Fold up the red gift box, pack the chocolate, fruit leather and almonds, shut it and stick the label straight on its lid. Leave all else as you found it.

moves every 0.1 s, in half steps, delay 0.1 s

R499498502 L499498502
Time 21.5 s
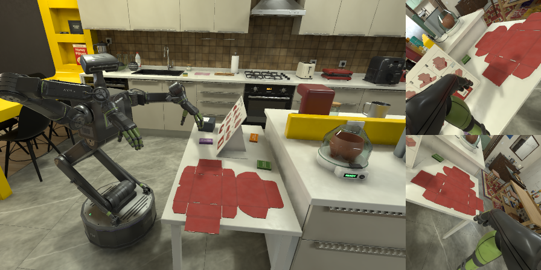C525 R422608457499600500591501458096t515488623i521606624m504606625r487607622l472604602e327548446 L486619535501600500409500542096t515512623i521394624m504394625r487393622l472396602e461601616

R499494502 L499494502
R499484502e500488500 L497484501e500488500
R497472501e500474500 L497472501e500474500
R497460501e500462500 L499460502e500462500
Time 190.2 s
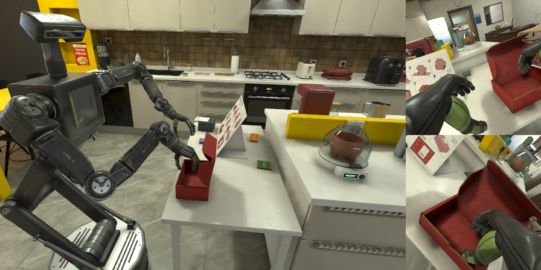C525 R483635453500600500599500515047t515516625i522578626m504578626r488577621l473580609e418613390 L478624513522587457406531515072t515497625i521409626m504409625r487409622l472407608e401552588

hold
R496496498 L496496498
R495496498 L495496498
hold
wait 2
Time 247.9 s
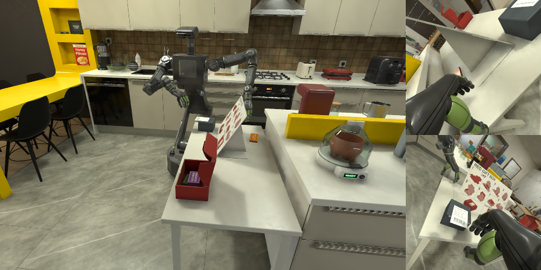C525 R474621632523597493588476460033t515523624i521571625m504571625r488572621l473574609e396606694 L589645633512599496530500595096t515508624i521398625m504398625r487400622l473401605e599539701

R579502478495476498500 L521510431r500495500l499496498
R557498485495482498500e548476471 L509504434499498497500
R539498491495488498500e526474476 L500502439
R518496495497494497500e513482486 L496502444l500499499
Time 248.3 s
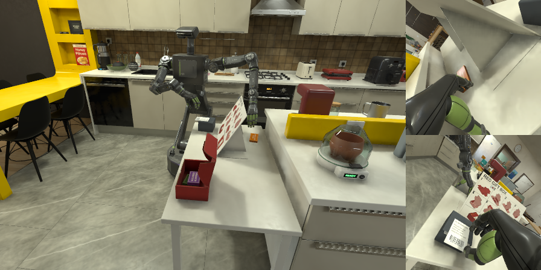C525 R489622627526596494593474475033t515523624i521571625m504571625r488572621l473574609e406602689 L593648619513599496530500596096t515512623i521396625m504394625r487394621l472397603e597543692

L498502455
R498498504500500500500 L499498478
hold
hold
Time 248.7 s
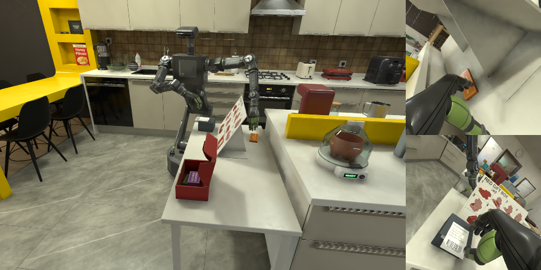C525 R491622626527596494593472478033t515523624i521571625m504571625r488572621l473574609e408600687 L592649609514599497530499595096t515513623i521396625m504394625r487393621l473399604e593545685

hold
hold
hold
R497498503 L497496503
R495498502
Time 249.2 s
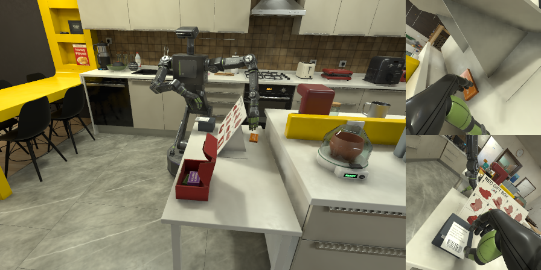C525 R491622626527596494594473478033t515523624i521571625m504571625r488572621l473574609e407600687 L592649609513599496530500596096t515513623i521396625m504394625r487393621l473399604e593545685

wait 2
L498496504
hold
Li500497499
Lt500505498i500491496m500496498r500498499
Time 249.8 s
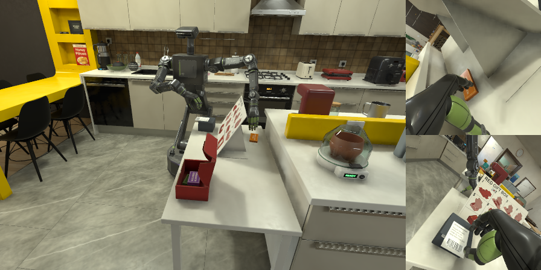C525 R491622626527596494594473478033t515523624i521571625m504571625r488572621l473574609e407600687 L592649609513599496530500596096t515513623i521395625m504394625r487393621l473399604e593545685

Lt499513493i500484491m500488493r500492496l499494497
Lt500519488i500480487m500483489r500484490l498486490
Lt499517487i500481485m500484488r501483488l498483487
Lt498511490l498484486
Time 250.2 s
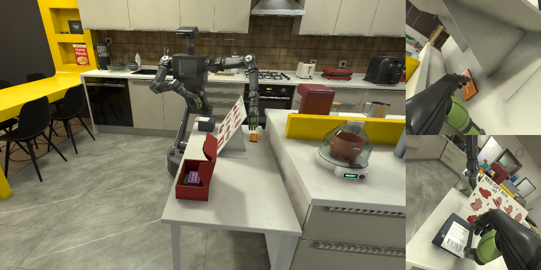C525 R491622626527596494594473478033t515523624i521571625m504571625r488572621l473574609e407600687 L592649609513599496530500596096t515529614i521378616m504379616r487381614l472391599e593545685

Lt500505495m500493494r500492493l499490490
Lt501502498r500495495
Lm500497498l499496495
Lr500498499
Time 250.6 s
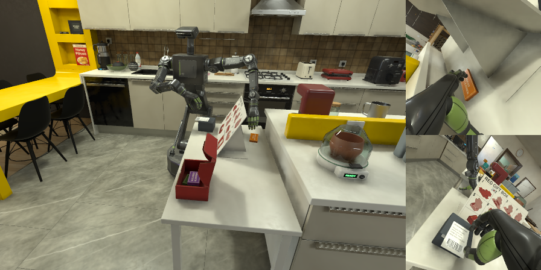C525 R491622626527596494594473478033t515523624i521571625m504571625r488572621l473574609e407600687 L592649609513599496530500596096t515536607i521370607m504370609r488370605l470378587e593545685

hold
Le505510504
hold
hold
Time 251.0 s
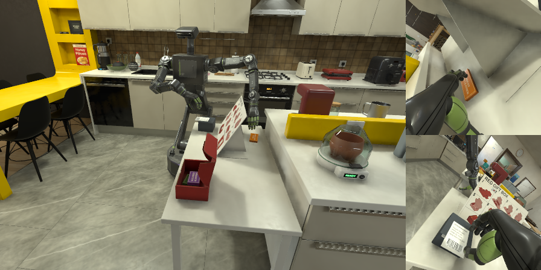C525 R491622626527596494594473478033t515523624i521571625m504571625r488572621l473574609e407600687 L592649609513599496530500596096t515536607i521370607m504370608r488369605l470376585e594546685

Le506508507
L497496503
hold
Le507510509
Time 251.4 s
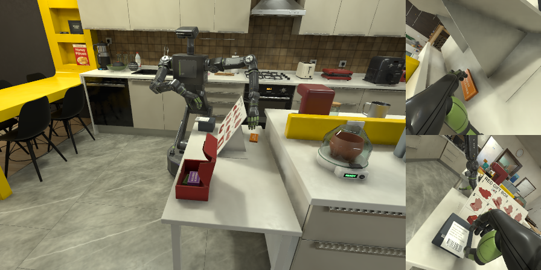C525 R491622626527596494594473478033t515523624i521571625m504571625r488572621l473574609e407600687 L592649610513599496530500596096t515536607i521370607m504370608r488369605l470376585e594546686

hold
Le510516513
hold
Le511520516
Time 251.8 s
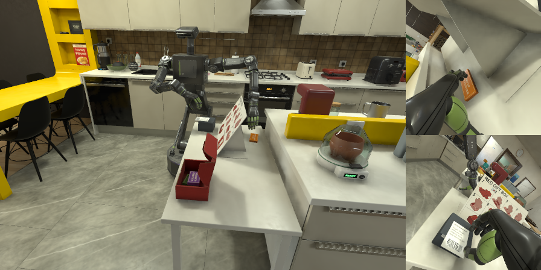C525 R491622626527596494594473478033t515523624i521571625m504571625r488572621l473574609e407600687 L592649609513599496529500596096t515536607i521370607m504370608r488369605l470376585e596548688

hold
Le515530522
L497496503
L497498503499500502500t500497502i500504503m500504503r500505504l501503503e515538526
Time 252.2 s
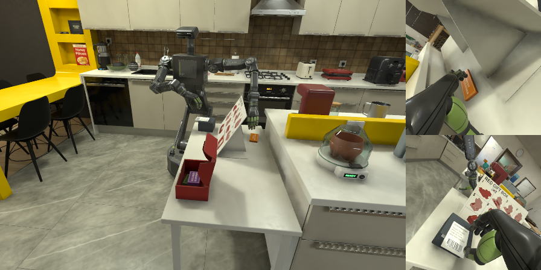C525 R491622626527596494594472478033t515523624i521571625m504571625r488572621l473574609e407600687 L592649609513599496529500596096t515536607i521370607m504370608r488369605l470376585e597551691

R491504505499500493500 L492500494499502502500t500495504i500505504m500505504e520562535
R483512508496500483500 L495502487t500496504r500504503e517588536
R476522511493500475500 L503502479500500500500t500499500i501500500m501500500e506618537
R470526513492498468500 L504504476502500501500t500501500i500501501m500501501r500501501e492622527
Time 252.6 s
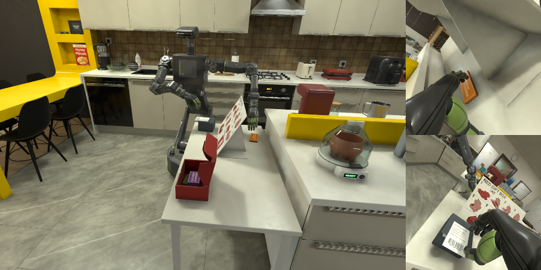C525 R489624627534594492591465478033t515523624i521571625m504571625r488572621l473574609e405603690 L592649607513599496530500595096t515532610i521375611m504374612r488374608l471381591e600562697

R468530514491498466500 L498508471501500503500t500501499i500500501m500501500
R468530512491500466500 L495504467t500497502i500502501m500502501
R471534511493500466500 L496506465499500502500t500499501i500501500m500499500
R476536511493500466500t500503500i500496500m500496500r500497500l500497500 L496508459501502503500t500497502i500502501m500500501
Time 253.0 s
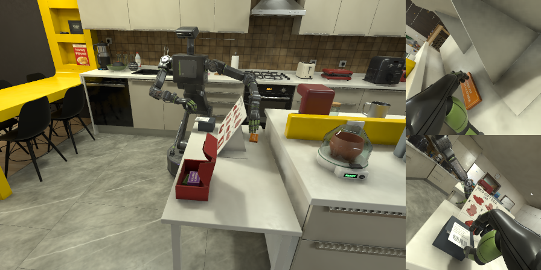C525 R483631629559579487577439482033t515523624i521571625m504571625r488572621l473574609e402618703 L592651599511599497529500596096t515531611i521376612m504375612r488374609l471382591e596585696

R492544508491500466500t500505500i500495500m500495500r500496500l500495500 L491512441t500497502i500502501m500501500
R510554502490498467500i500495500m500495500r500496500l500495500 L483516423t500501500i500498499m500501500
R528544497494498478500t500504500i500495500m500495500r500496500l500495500e547508497 L482516431i500498499
R540524493t500504500i500495500m500495500r500496500l500495500e530492482 L488516453t500502499
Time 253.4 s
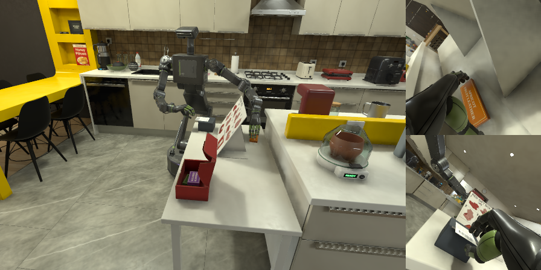C525 R485641629576563483562423486022t515528624i521565625m504564625r488567621l473568609e411624708 L590656585509600498530499595096t515531612i521376611m504376613r488374609l471382591e583595682

R538506493t500504500i500495500m500495500r500496500l500495500e518486479 L496516479
R529500498t500504500i500495500m500495500r500496500l500495500e512488483 L498514495
R518496499t500504500i500495500m500495500r500496500l500495500e506492487 L499508502
R508498501t500504500i500494500m500495500r500496500l500495500e501494492 L499504502
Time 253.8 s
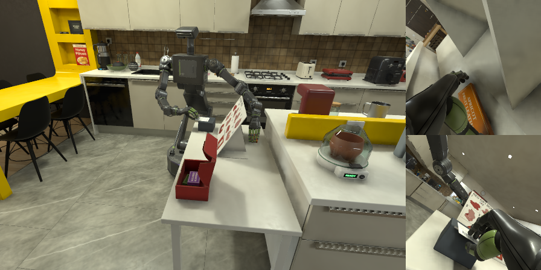C525 R492642628576563483562422486011t515533624i521559626m504558625r488561621l473561609e413621705 L590660582510600498530500595096t515532611i521375611m504376613r488374609l471382591e579597678

R500498500t500504500i500494500m500495500r500496500l500495500e500496496
Rt500504500i500494500m500495500r500496500l500495500e502496496
Rt500501499i500498499m500499499r500492500l500493500
Rt500506498i499497498m500498498r500491500
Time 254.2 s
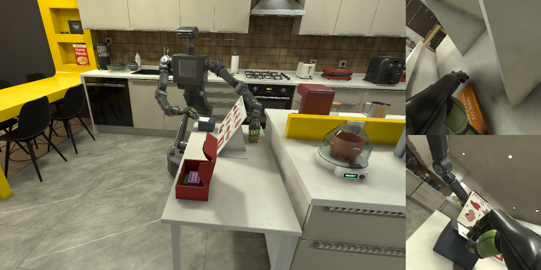C525 R492642628576563483561422486005t515535625i521554626m504555627r488557621l473556609e413621704 L590660582510599497530500595096t515532611i521375611m504376613r488374609l471381591e579597678

Rt500507498i499497498
hold
R499500502i500497499m500498499r500498499l500499500
Rt500506498
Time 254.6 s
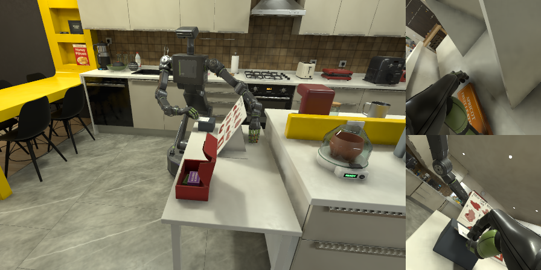C525 R492642628576563483561422487003t515536624i521553625m504555625r487551622l473551609e413621704 L590660582510599497530500595096t515532611i521375611m504376613r488374609l471381591e579597678

Rt500507498i500496499
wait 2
Lt500495504i500505504m500504504r500505504l500505505
hold
Li500505504m500505504r500506504l500505505
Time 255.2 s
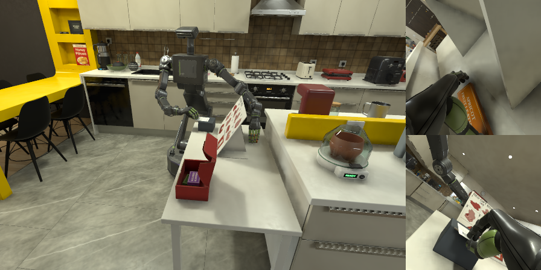C525 R492642628576563483561422487003t515536624i521553625m504555625r487551622l473550609e413621704 L590660582510599497530500595096t515530612i521376612m504376614r488376610l471383592e579597678

Lt500502498i500505503m500505503r500506504l500505504
Lt500503497i500505503m500505503r500505504l500505504
Li500504503m500505503r500505503l500504503
Lt500501499i500503502m500505503r500506503l501505503
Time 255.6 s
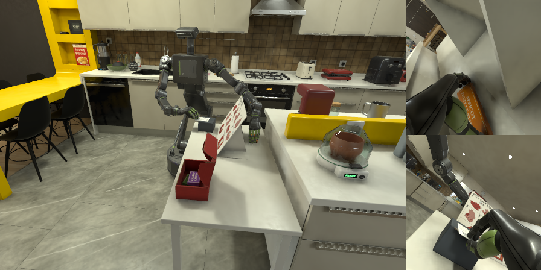C525 R492642628576563483561422487003t515536624i521553625m504555625r487551622l473550609e413621704 L590660582510599497530500595096t515530613i521384617m504382618r488383616l471390598e579597678

Ri500497499m500498500r501497498 L498498504t500501499i500504503m500505503r500506503l501507504
Li500505503m500506503l500505503
Li500505503m500507503r500504502l500502501
Lt500501499i500506503m500507503r500504502
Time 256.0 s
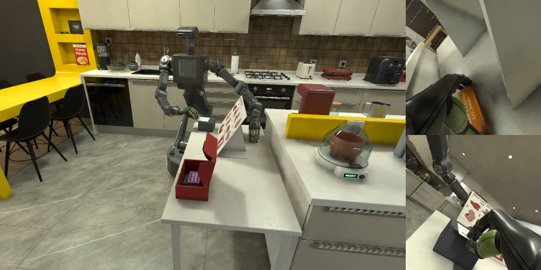C525 R492641628576563483561422487003t515536624i521553625m504555625r488551621l473550609e413621704 L590659582510599497530500595096t515531611i521388621m504384621r488390620l472397603e579597678

Rr500499499 Li500506503m500507503
Li500506503m500507503r499503501l500496498
Lt500501500i500506503m500507503r499505500
Lt500501499i500501500m500507502r500505500l500497498
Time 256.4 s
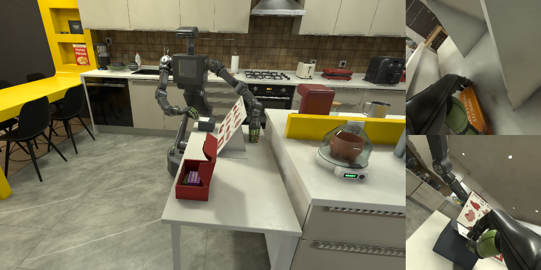C525 R492641628576563483561422487003t515536624i521553625m504555625r488551621l473550609e413621704 L589659581509599496530501595096t515532610i521392623m504388623r488394622l472396602e579597678

Lt500500499i500501500m500503500r500501500l500501500
Lt500496502i500503501m500504500l500501500
L499506506503500499500t500493505i500506502m500505501l500499500
Lt500492506i500508503m500506502
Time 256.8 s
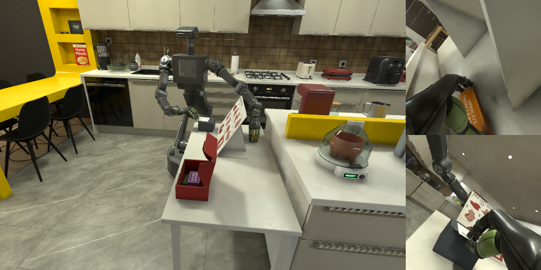C525 R492641628576563483561422487003t515536624i521553625m504555625r488551621l473550609e413621704 L590659582509599496530501595096t515532610i521393624m504388623r487397622l472395601e579597678

Lt500497502i500504502m500504501
Lt500498500l500501501
Lt499501499i500505502r500502500l500502501
Lt498503498
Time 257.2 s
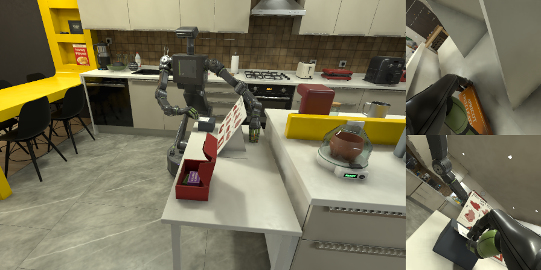C525 R492641628576563483561422487003t515536624i521553625m504555626r488551621l473550609e413621704 L590659582509599496530501595096t516526615i521392623m504390623r487396621l472394601e579597678

hold
Rr500501500 Lt499498501i500508502m501505502r500503501l499502501
Lt501496502i500507502m501504502l499502501
L499506506t501496503r500501500l499502501
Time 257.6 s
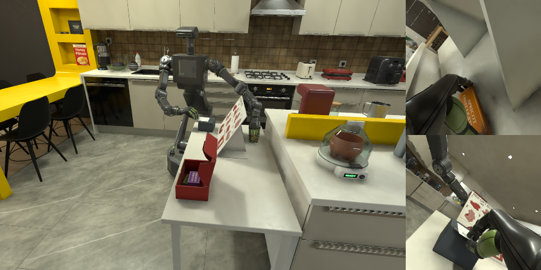C525 R492641628576563483561422487003t515536624i521553625m504555626r488551620l473550609e413621704 L590659581509599495530502595096t514530612i521395625m503391624r487398622l473399604e579597678

Li500504501
Rr500501501 Lm500503501l500498499
Lr500502500
L499506506
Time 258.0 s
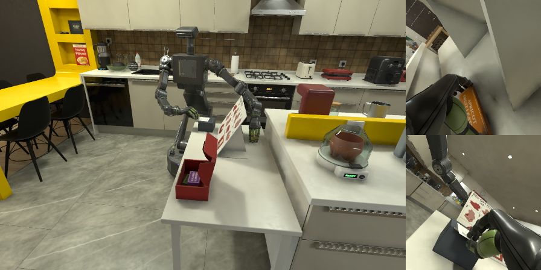C525 R492641628576563483561422486002t515537624i521553625m504555626r488552621l473550609e413621704 L590659582509599495530502595096t515529613i521396625m504391624r487398621l473403606e579597678

L499502506
L500496511
L502486520
L502480529t500498501i500505502m500503501r500503501
L502478529t500498501m500503501r500503501
